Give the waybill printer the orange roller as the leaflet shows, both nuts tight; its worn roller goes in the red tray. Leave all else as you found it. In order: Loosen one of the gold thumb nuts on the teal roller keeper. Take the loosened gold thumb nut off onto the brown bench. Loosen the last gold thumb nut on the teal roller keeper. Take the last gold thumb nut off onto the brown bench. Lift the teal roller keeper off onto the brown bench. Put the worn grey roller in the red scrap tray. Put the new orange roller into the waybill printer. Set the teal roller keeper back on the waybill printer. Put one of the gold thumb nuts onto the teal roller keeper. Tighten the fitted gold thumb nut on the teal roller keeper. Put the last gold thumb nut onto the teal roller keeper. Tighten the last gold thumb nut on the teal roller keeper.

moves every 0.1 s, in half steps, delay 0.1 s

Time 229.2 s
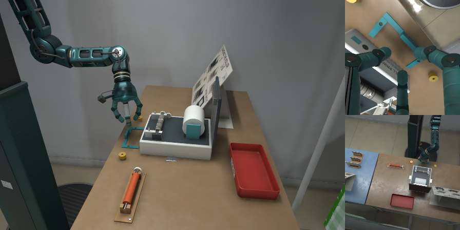C530 R460620453512599497486505599042t500471653i525514652m474515652e385559473

R514460498518570452500
R519466496526576455500
R525472495535580460500
R527478495543582463500
R531480496551582464500
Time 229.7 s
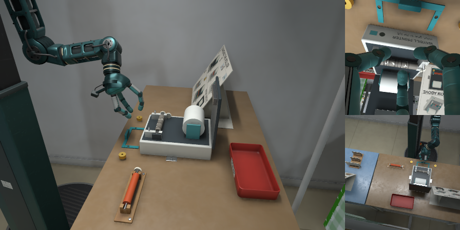C530 R466609452551586493552475582042t500471653i525514652m474515652e381560473

R531480496557580465500
R529484496563578466500
R529486496567578468500
R529490496570578475500
R527496497575578481500
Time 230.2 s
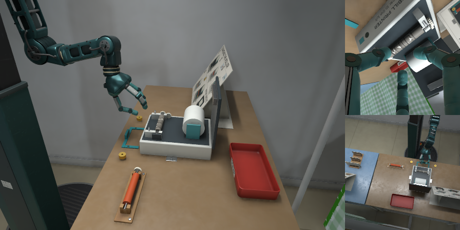C530 R473605452568573492573433516042t500471653i525514652m474515652e382560471

R523502497578578488500
R518508498581578494500
R516510498581578500500
R516512498578578502500
R516512498576580502500
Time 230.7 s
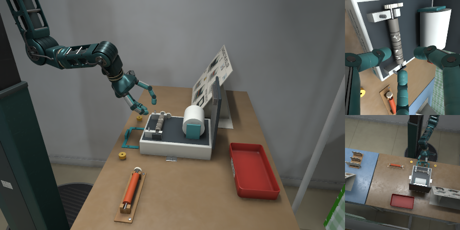C530 R479606451569572492545448427042t500471653i525514652m474515652e386559467

R518512498574582503500
R520512499570584507500
R522514499565582512500
R520514499557574515500
R518512498544562516500
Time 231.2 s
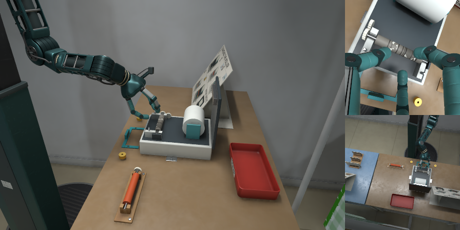C530 R484609450558581493478507403042t500471653i525514652m474515652e387559466

R512510500531544510500
R506504501514522504500
hold
hold
hold
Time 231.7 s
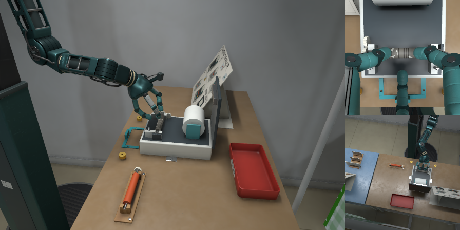C530 R486611450550586494447525419042t500471653i525514652m474515652e388558466

R508518499
R518534498
R523538497
R520532499
R514524498
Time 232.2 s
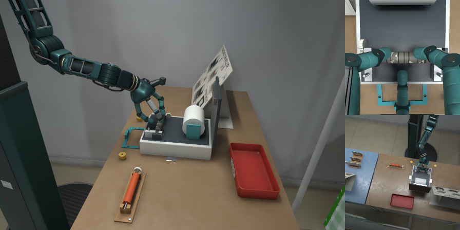C530 R489617450550586494447525419042t500471653i525514652m474515652e392557464

R508518499
R504508499
hold
hold
Rt500506500i495497500m504498500
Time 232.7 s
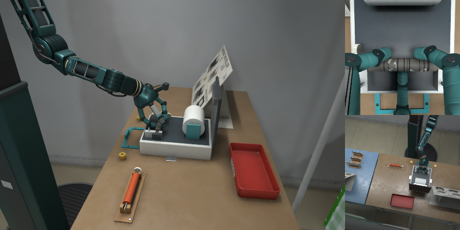C530 R491620449550586494447525419041t500471653i525514652m475514652e395556463

Rt500511500i491495500m509495500
Rt500502499i497498499m502499499
Rt500505498i493496497m508496497
R500500500t500506496i491495494m511494494
Rt500505498i493496497m508495497
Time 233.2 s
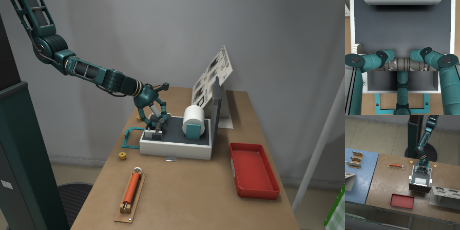C530 R491621449550586494447525419029t500478651i519511651m479512652e395556463

Rt500505498i493496497m509495496
Rm510494496
R500490500t500504498i493496497
R500472500t500504498m511494495
R496450503500498500500m512493495
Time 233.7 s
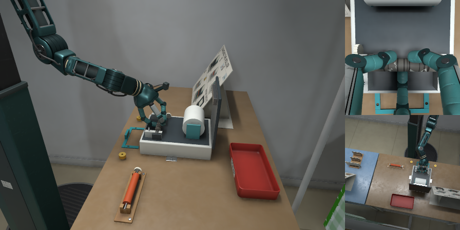C530 R492619449550586494447525419024t500481650i516509650m479512652e395556463

R487426508499496496500
R469420520499492490500t500505498i492495496m514492494
R443428533499488480500t500506498i490494495m515491493
R426442545499486474500
R417448550500484470500
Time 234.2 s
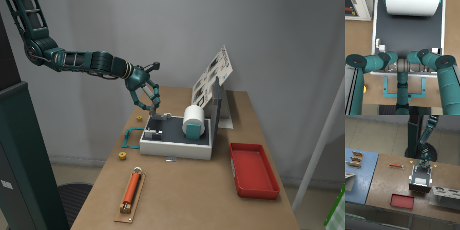C530 R484602454558581497455529415022t500482650i514508649m479512652e384559467

R424456547500484470500t500505498
R436466540501486474500
R460478527500490482500
R482490512
R498498502
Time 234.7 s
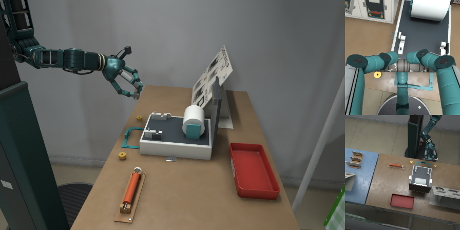C530 R468592464574567504472537411021t500483649i513508649m478513652e363560477

hold
hold
Rm516491492 B500500498
B500500493
B500500486
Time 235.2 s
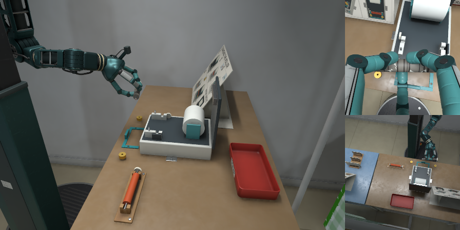C530 R469593464574567504472537411021t500483649i513508649m478513652e363560477

B500500477
R500500498 B500500469
B500500461
B500500455
B500500448
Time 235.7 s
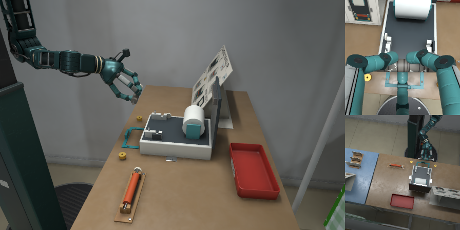C530 R469593451574567496462537415021t500483649i513508649m478513652e366560477

B500500442
B500500436
B500500431
B500500425
R498500498 B500500421
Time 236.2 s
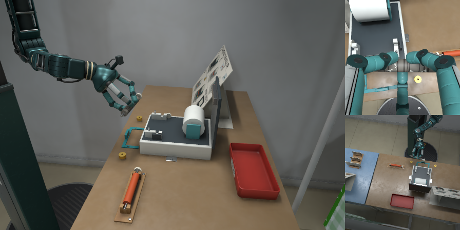C530 R466593430572567481445537425021t500483649i513508649m478513652e370560477

B500500418
B500500416
B500500413
B500500411
B500500410
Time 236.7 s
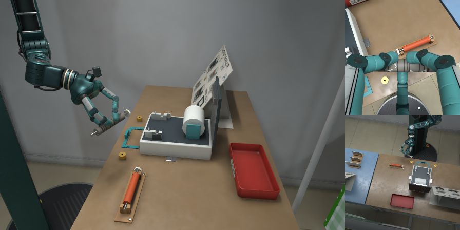C530 R454593401563567460426537444021t500483649i513508649m478513652e376560474

R500498500 B500500410
B500500411
B500500413
B500500415
B500500417
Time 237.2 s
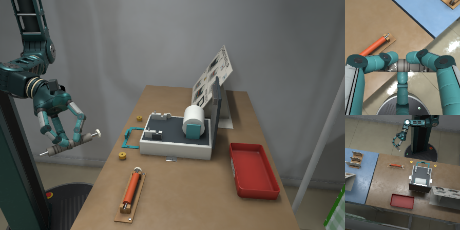C530 R433593376547567443412537470021t500483649i513508649m478513652e381560469

B500500421
B500500425
B500500430
B500500436
B500500442
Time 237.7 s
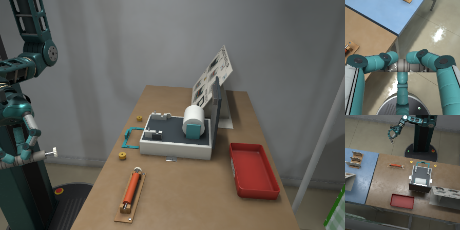C530 R410593360531567432407537495021t500483649i513508649m478513652e385560464

R502500502 B500500448
B500500455
B500500461
B500500469
B500500477
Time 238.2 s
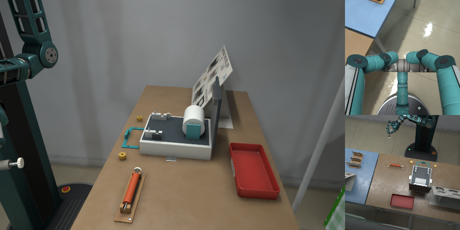C530 R392593353518567428408537511021t500483649i513508649m478513652e386560460

B500500485
R502498500
B505500499
B518500501
B533500501
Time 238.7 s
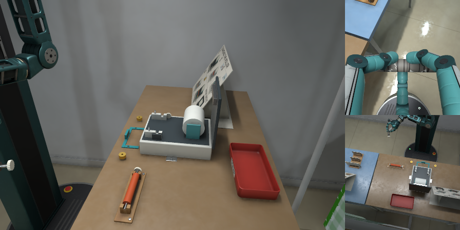C530 R391592353516567428408537514021t500483649i513508649m478513652e387560459

R508502499 B547500500
B556500500
B562500500
B562500501
B558500501
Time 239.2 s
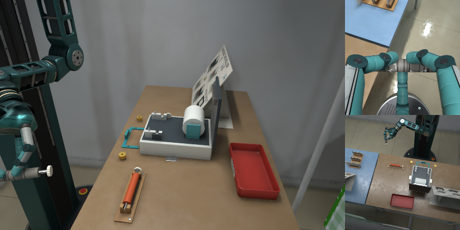C530 R417593348516567428408537514021t500483649i513508649m478513652e410560455

B550500500
B538500500
B523500500
hold
hold
